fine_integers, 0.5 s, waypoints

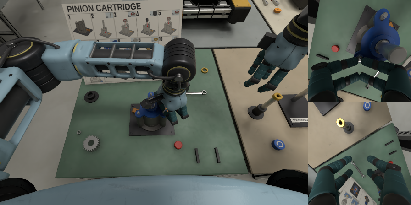R 371 -295 216, 1 1 -100, -86 51 0, 34, tips 19 -25 131, 19 25 131, -19 25 131, -19 -25 131. L 337 -58 103, 0 0 -100, 90 44 0, 4, tips 19 10 109, 19 -10 109, -19 -7 109, -19 7 109. Base. Camera 119 -4 543, 49 -1 -87, -3 -100 0
37135,-29485,21643,-15475,27254,26,3373,1870,-2498,13072,1857,2495,13121,-1857,2466,13111,-1857,-2476,13059,33681,-5840,10284,-16624,-26652,-39,444,1857,1035,10891,1857,-1029,10907,-1857,-668,10899,-1857,695,10921,0,0,0

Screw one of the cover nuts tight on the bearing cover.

37153,-29500,21633,-15477,27258,36,3337,1870,-2504,13069,1857,2486,13126,-1857,2498,13118,-1857,-2432,13051,31977,-5752,10212,-26662,-16588,-55,0,1857,-293,9856,1857,886,9275,-1857,945,9357,-1857,-889,9339,-4,-2,0
